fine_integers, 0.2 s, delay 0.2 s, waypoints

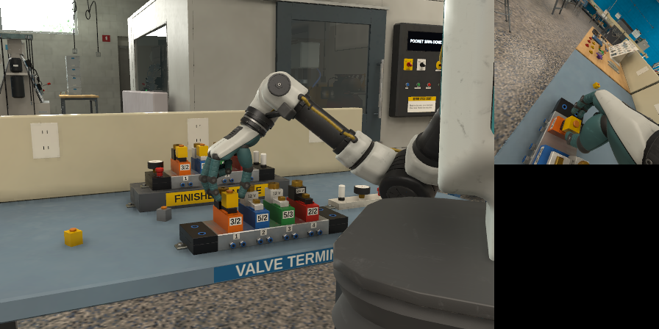R 479 -291 108, 1 0 -100, 70 72 1, 36, tips 16 22 124, 24 72 126, 6 73 125, -10 40 61, -21 39 55. Base. Camera 53 493 323, 43 -88 -17, -90 -44 0
47880,-29122,10833,11781,29036,53,3580,1643,2164,12439,2424,7229,12571,606,7258,12464,-975,4020,6083,-2136,3898,5496,0,0,0

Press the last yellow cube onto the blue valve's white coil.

49898,-28901,14484,11619,29099,68,3179,1471,2357,12404,2387,7011,12523,651,7091,12569,-976,4030,6391,-2136,3907,5756,24,-37,-10
